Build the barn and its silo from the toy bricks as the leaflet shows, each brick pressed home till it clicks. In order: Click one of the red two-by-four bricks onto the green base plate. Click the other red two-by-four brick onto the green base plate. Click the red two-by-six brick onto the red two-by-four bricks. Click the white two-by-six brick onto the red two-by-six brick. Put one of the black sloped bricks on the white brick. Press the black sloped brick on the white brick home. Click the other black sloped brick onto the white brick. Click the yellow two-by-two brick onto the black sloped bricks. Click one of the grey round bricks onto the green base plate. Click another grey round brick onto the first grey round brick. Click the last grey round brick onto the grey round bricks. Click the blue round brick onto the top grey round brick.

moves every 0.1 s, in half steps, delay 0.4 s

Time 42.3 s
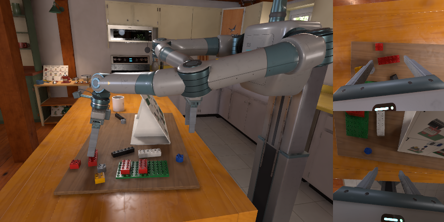C519 R530589457500600500490500599078e496503532 L429599426477597493472500596113e525523403

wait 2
R503498500 L504512501
L504528501
L504542501
L504546501
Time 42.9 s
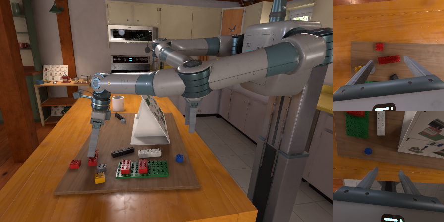C519 R530589457500600500490500599078e496503532 L429599426477597493472500596113e525523403

L504540501
L504530501
L506516500
L506506500499500501460
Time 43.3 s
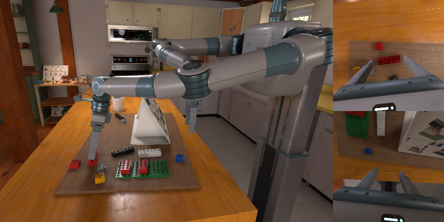C519 R530589457500600500490500599078e496503532 L429603426477597494472500596113e525525405

L506500500499500501460
L506498500500500500460
L506498500500500500490
L506498500500500500490
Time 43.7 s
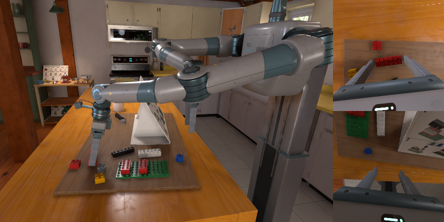C519 R530589457500600500490500599078e496503532 L429610426477597493472500596113e526528408

L504498501500500500490
L506494500500498500500
L510476498500484500500e497482497
L515456495500468500500e497474486
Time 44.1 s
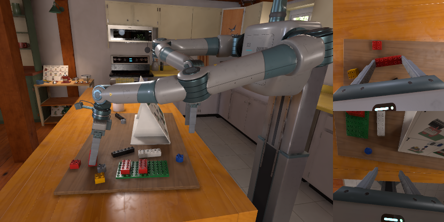C519 R530589457500600500490500599078e496503532 L429610426477597493472500596095e526528408

L528444490500446500500
L542448487501430499500
L550458484500418500500
L553466484500414500500
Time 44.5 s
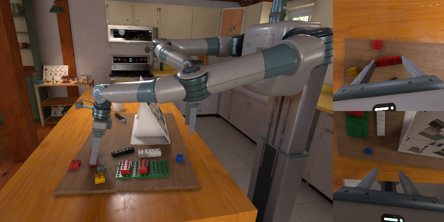C519 R530589457500600500490500599078e496503532 L429608426477597492468500595095e526527407

L556474486500412500500
L557480485500412500500
L560482485500412500500e499498499
L563482485499414499500e503500497
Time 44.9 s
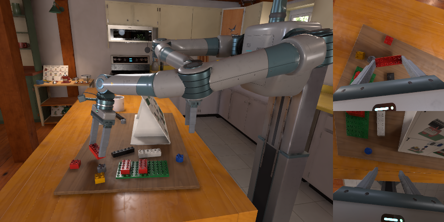C519 R530589457500600500490500599078e496504532 L435600424482597484433500574095e526524401

L571480482499416499500e506500481
L584482480501424499500e512508457
L605484475501446499500
L619490471
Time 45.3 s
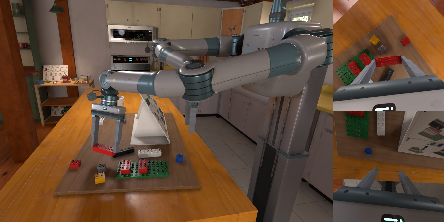C519 R530589457500600500490500599078e496504532 L444597421492597477405499532095e526524398

L616506471
L598522476
L565534486500500497500
L534536493
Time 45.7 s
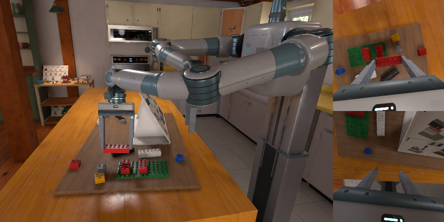C519 R530589457500600500490500599078e496504532 L458595418501597476400499493095e529525390

L513528501
L504516501
L503506503
hold
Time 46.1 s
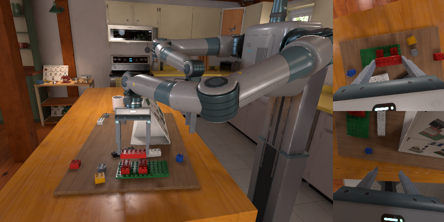C519 R530589456500600500490500599078e496504532 L473598414502597476400499490095e537531376

hold
hold
hold
hold
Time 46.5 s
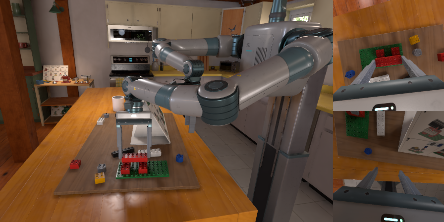C519 R530589457500600500490500599078e496504532 L474601414503597476400500490095e538533375

hold
L501498501
L500498503
hold
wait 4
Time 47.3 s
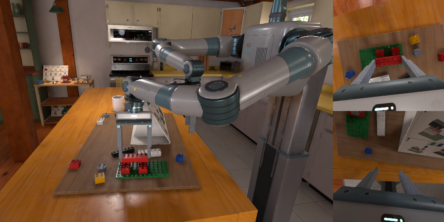C519 R530589457500600500490500599078e496504532 L474602414502597476400500491095e538533375

hold
L503498500
L501500499500498500500
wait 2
L501500501
L501502501
L501504501
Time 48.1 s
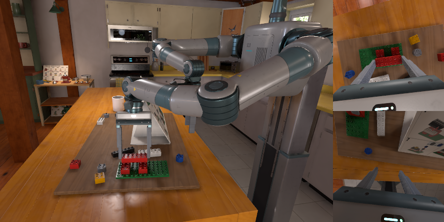C519 R530589457500600500490500599078e496504532 L474602414503597476400500490095e538533376

L503508503
L503514503
L503524503
L503530503
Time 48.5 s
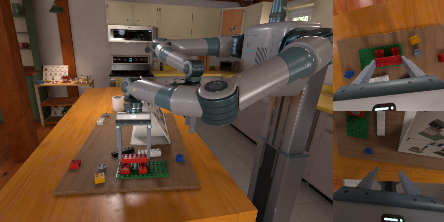C519 R530589457500600500490500599078e496504532 L473602414503597476401500490095e538533376

L504536501
hold
L503526500
L503516500
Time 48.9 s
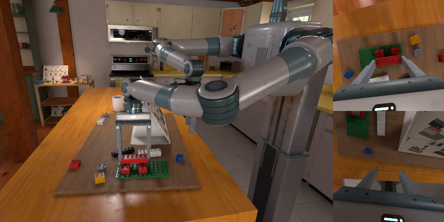C519 R530588457500600500490500599078e496504532 L474603414503597476401500490095e537533376

L503506500e500496497
L503502500
hold
hold
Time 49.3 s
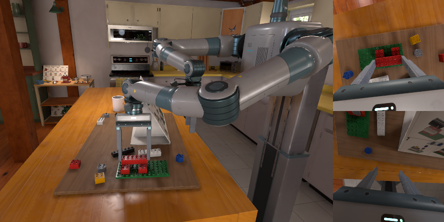C519 R530589457500600500490500599078e496504532 L474604414502597476401500490095e537534377

L504502501
hold
hold
L504502501500500500515
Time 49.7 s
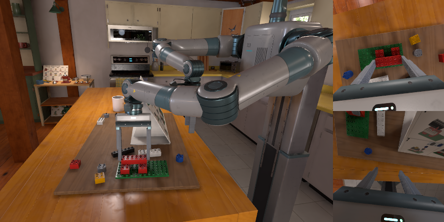C519 R530589457500600500490500599078e496504532 L473604414502597476401500490095e537533376

L504500501
L504498501
R499498499500502500508 L501488501
R478500491500516503500 L503472503
R454500479500532506510 L504452498
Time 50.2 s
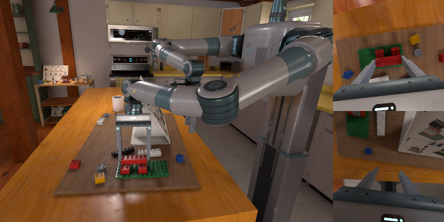C519 R530589457500600500490500599078e496504532 L473604414502597476401500489097e537533376

R428502469500554508500 L508430483504500501500
R414502461502570513509 L511416459507500501500
R409504460503582514500 L518420424513500501500
R414502461505586515508 L525434393516500501500e551466403
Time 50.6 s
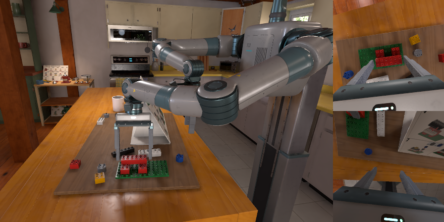C519 R529589456500600500492500600086e496504532 L474603414503597476401500489110e537533376

R416504464505586515500 L533452370518500501500e566470393
R419504466508586515500 L535464361520500502500
R421508468509586514500 L534476363520500502500
R421512468510584512500 L533486367518500501500
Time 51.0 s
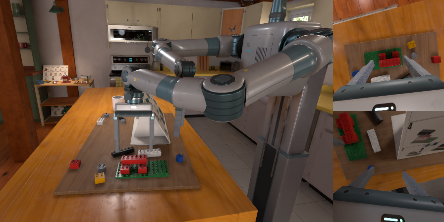C519 R515589450494600503528499596104e497504528 L475590408502598479401499490110e540528368

R421522468510582509500 L529500380516500501500
R425530472509576508500 L526512398513500501500
R444536481507560507500 L518524430510500501500
R464536489506542505500 L512532457
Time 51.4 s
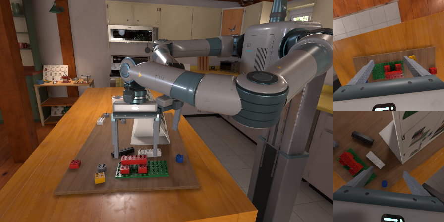C519 R501590444490599511571499570112e498505519 L480584386500600490401499490110e553523349

R484528496503524503500 L506524481
R493518502
R497508503500504503500
L503498503500500500500
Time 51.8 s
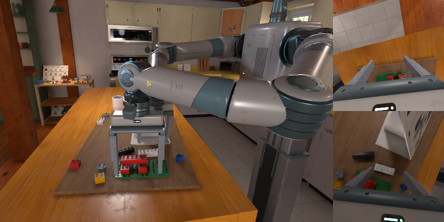C519 R489595438494597521595499532112e502509507 L484585367500600499401500490110e565524339

hold
hold
hold
hold
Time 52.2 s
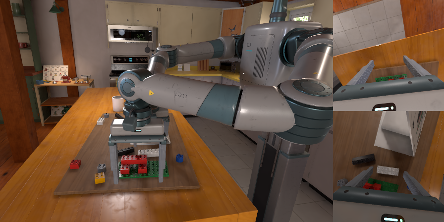C519 R486599438495597524598500521112e503512504 L485589365500600500401500490110e566525339

hold
hold
R503496506 L502496504
hold
